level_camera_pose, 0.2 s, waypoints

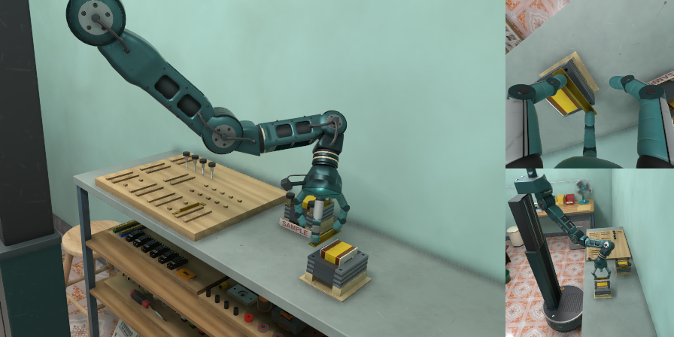R 184 545 1033, 0 100 0, 22 0 97, 78, tips 0 -49 152, 38 22 152, -42 24 153. Base. Camera 665, 2 36 93, 100 -5 0
R546636508500600500522500597078t500500500i500500500m500500500 B500500500

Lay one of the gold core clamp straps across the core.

R546637509500600500523500597063t500505500m504495499
